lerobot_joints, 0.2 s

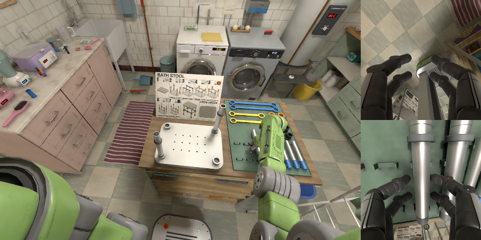R joints 17 6 55 25 23 -101 101, 546 -379 33, 1 -15 -99, 5 -99 15, 35, tips 18 -25 147, 18 26 146, -18 25 146, -18 -25 147. L joints 78 -20 76 55 58 -145 124, 162 589 157, 0 0 -100, 82 -58 0, 34, tips 18 25 147, 18 -25 147, -18 -25 147, -18 25 147. Torso joints 805. Base. Head 8 52. Camera 107 11 805, 61 8 -79, 14 -99 0
{"right_j1.pos": 17.4, "right_j2.pos": 6.3, "right_j3.pos": 55.2, "right_j4.pos": 25.3, "right_j5.pos": 23.3, "right_j6.pos": -100.9, "right_j7.pos": 101.3, "right_grip.pos": 28, "right_thumb_x.pos": 18.3, "right_thumb_y.pos": -25.2, "right_thumb_z.pos": 146.8, "right_index_x.pos": 18.4, "right_index_y.pos": 25.7, "right_index_z.pos": 146.3, "right_middle_x.pos": -18.4, "right_middle_y.pos": 25.2, "right_middle_z.pos": 146.1, "right_ring_x.pos": -18.4, "right_ring_y.pos": -25.3, "right_ring_z.pos": 146.6, "left_j1.pos": 78.3, "left_j2.pos": -20.2, "left_j3.pos": 76.4, "left_j4.pos": 55.4, "left_j5.pos": 57.8, "left_j6.pos": -145.3, "left_j7.pos": 124.5, "left_grip.pos": 27, "left_thumb_x.pos": 18.4, "left_thumb_y.pos": 25.1, "left_thumb_z.pos": 146.6, "left_index_x.pos": 18.4, "left_index_y.pos": -24.6, "left_index_z.pos": 146.8, "left_middle_x.pos": -18.4, "left_middle_y.pos": -24.6, "left_middle_z.pos": 146.8, "left_ring_x.pos": -18.4, "left_ring_y.pos": 25.5, "left_ring_z.pos": 146.9, "t1.pos": 805.3, "forward.pos": 0.0, "left.pos": 0.0, "turn_left.pos": 0.0, "pan.pos": 7.8, "tilt.pos": 52.0}

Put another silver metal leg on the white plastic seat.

{"right_j1.pos": 17.4, "right_j2.pos": 6.2, "right_j3.pos": 55.2, "right_j4.pos": 25.3, "right_j5.pos": 23.3, "right_j6.pos": -100.9, "right_j7.pos": 101.3, "right_grip.pos": 21, "right_thumb_x.pos": 18.3, "right_thumb_y.pos": -20.3, "right_thumb_z.pos": 146.8, "right_index_x.pos": 18.4, "right_index_y.pos": 21.7, "right_index_z.pos": 146.3, "right_middle_x.pos": -18.4, "right_middle_y.pos": 21.3, "right_middle_z.pos": 146.1, "right_ring_x.pos": -18.4, "right_ring_y.pos": -20.3, "right_ring_z.pos": 146.6, "left_j1.pos": 78.3, "left_j2.pos": -20.2, "left_j3.pos": 76.4, "left_j4.pos": 55.4, "left_j5.pos": 57.8, "left_j6.pos": -145.3, "left_j7.pos": 124.5, "left_grip.pos": 27, "left_thumb_x.pos": 18.4, "left_thumb_y.pos": 25.1, "left_thumb_z.pos": 146.6, "left_index_x.pos": 18.4, "left_index_y.pos": -24.6, "left_index_z.pos": 146.9, "left_middle_x.pos": -18.4, "left_middle_y.pos": -24.6, "left_middle_z.pos": 146.9, "left_ring_x.pos": -18.4, "left_ring_y.pos": 25.7, "left_ring_z.pos": 146.9, "t1.pos": 805.3, "forward.pos": 0.0, "left.pos": 0.0, "turn_left.pos": 0.0, "pan.pos": 7.8, "tilt.pos": 52.0}
